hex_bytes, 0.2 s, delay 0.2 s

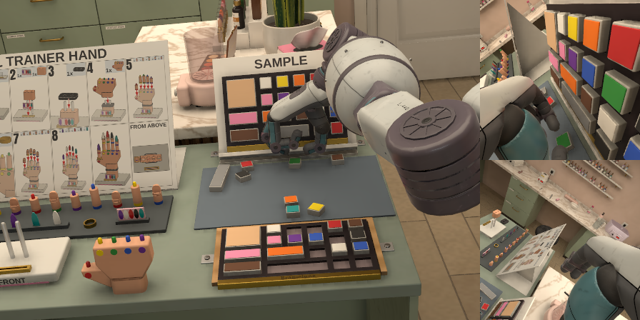R 40 161 1406, 0 100 0, -100 0 -2, 119, tips 21 -14 152, 30 130 154, 6 130 155. L 54 637 1267, 0 100 0, 99 0 -12, 13, tips 24 -35 133, 26 -82 135, 9 -54 92. Camera 628, -4 45 89, 100 10 0

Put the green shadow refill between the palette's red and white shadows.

8008008008008008000008008008008008008008008008007F97BB88C800800800E38800800800800800800800800800
